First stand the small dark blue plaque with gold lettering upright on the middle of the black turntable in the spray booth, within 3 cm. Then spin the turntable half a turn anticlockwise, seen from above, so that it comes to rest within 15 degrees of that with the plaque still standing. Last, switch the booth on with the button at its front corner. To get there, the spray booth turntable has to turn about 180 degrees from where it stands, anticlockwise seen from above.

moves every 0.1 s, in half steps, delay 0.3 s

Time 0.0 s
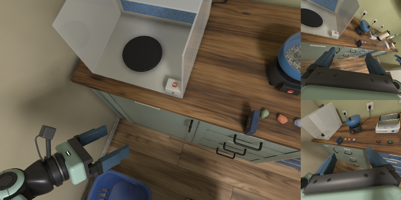C569 R631649211476540588597516519094e583589138 L462634275571551549570457443094e470588193

hold
L513506506502498502500
L534514516501496504496
L565524527505494507500
L591534537506490511497
L609540542508488513500
L619544542506486515496
L621546538506486515500
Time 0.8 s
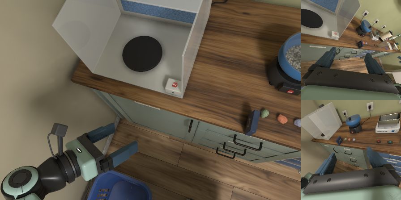C569 R631649211476540589597516519094e583589138 L471638279567552552573461445087e473587189

L624546536506488515496
L623546530508488515500
L625546527507488517496
L624548520507488517500
L625550516506490515495
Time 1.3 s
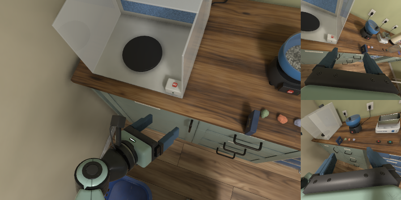C569 R631649211476540589597516519094e583589138 L496647287556557560582472450079e476586183

L610546510506490513500
L588536504505492509500
L567528501505494507500
L557524497503496507500
L557528497501496506496e467512555
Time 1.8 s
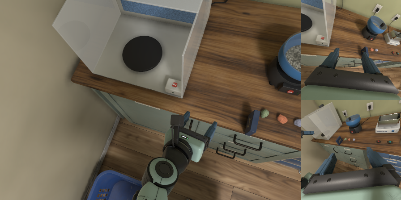C569 R631649211476540589597516519094e583589138 L521657291545559567588483456070e475587189

L574538494503496509500e479514580
L597552490504494511500e501518606
L612560486508492511500
L616566483508492511500
L611570480511492510500
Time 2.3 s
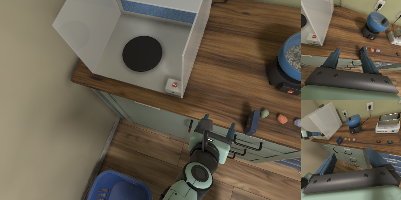C569 R631649211476540589597516519094e583588138 L535665290539560570590489459066e470589203

L601570480509492508500
L581560485509492506500
L558546489
L534526493504496503500
hold
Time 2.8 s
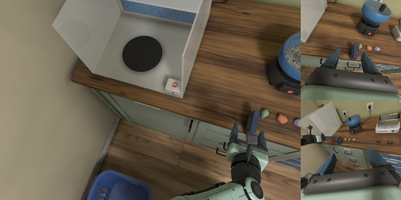C569 R631649211476540589597516519094e583589138 L558679286530559575593498464066e484597230

hold
hold
hold
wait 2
L498500502
hold
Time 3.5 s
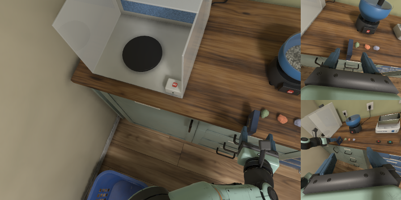C569 R631649211476540589597516519094e583589138 L563683285528558577594500465066e489600235

hold
hold
L502516511500502500494
L506534523500502500489
L512556540
L518568550500500500492
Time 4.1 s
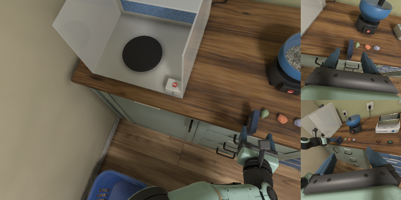C569 R631649211476540589597516519094e583589138 L562683286528558577594500465060e489600235

L518566550
L515556543500500500497
L511540532
L508530524
L506518515
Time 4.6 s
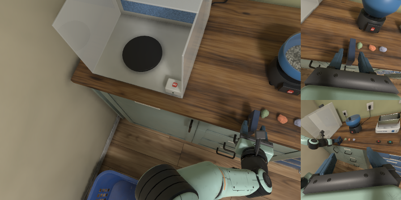C569 R631649211476540589597516519094e583589138 L566695295529558576594500465044e495610246

hold
hold
L500500500500500500460
L500500500500500500460
L500500500500500500470
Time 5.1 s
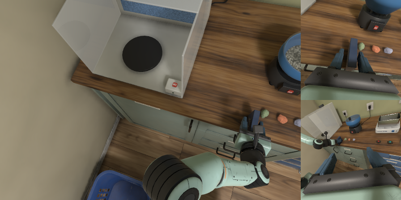C569 R631649211476540589597516519094e583589138 L567700298529558576594500465044e496613249

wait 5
L502498498
hold
hold
hold
hold
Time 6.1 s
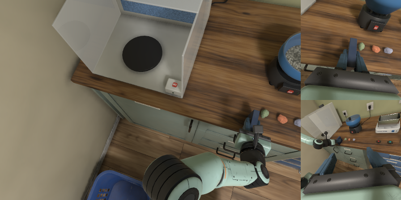C569 R631649211476540589597516519094e583589138 L567700298529558576594500465023e496613249

L486482502500496500500
L465466502500492500500
L432452507500484500500
L401454508500478500500
L378458513500472500500
L368466515500470500500
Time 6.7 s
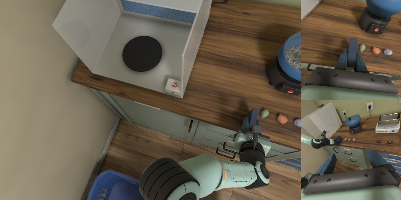C569 R631649211476540589597516519094e583589138 L562695299526558577595500468023e493609245

L365472518500468500500
L363476520500468502500
L365478522500468502500
L366478527500468500500
L365480531500470500500
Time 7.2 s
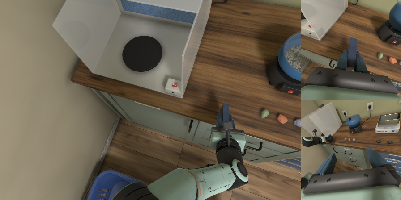C569 R631649211476540589597516519094e584589138 L535687302509558581599500490023e481600234

L368480537500470500500
L371480546500472502500
L377480557500474502500
L387480571500478500500
L399480585500482500500
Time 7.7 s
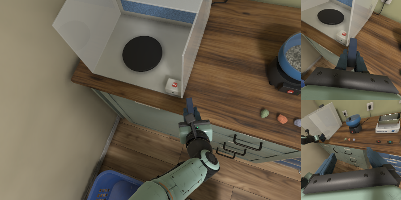C569 R631649211476540589597516519094e583589138 L506683309490558581599500512023e474596225

L415482600500486500500
L429486610500490500500
L444490619
L453496624
L459502625
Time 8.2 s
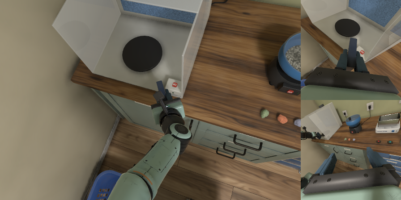C569 R631649211476540589597516519094e583589138 L485679327479559578597500525023e471598228

L461508625
L459514625
L457520625502500500500
L456528620502498500500
L457534615
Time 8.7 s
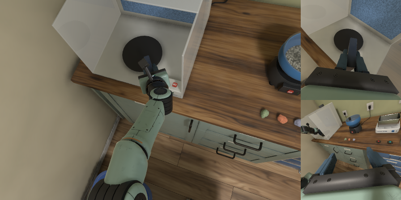C569 R631649211476540589597516519094e583589138 L475680353479559578597500526023e472610243

L464538595
L471538576502500500500
L481536554
L488532537
L495522519
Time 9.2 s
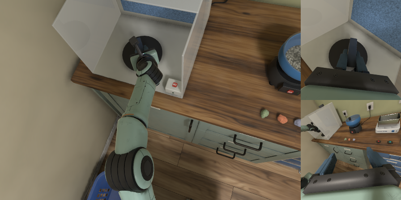C569 R631649211476540589597516519094e583589138 L466687376478558578596500527023e472631259

L499512508
hold
hold
hold
hold
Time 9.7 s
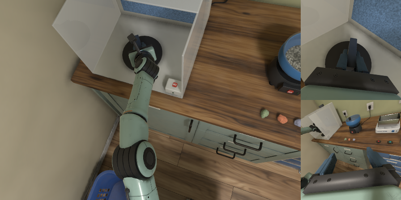C569 R631649211476540589597516519094e583589138 L464691381478558579596500527023e473639262

hold
L502504500
L502508500
L502512500
L502512500500498498500
L500510498
L500510500
L500510500
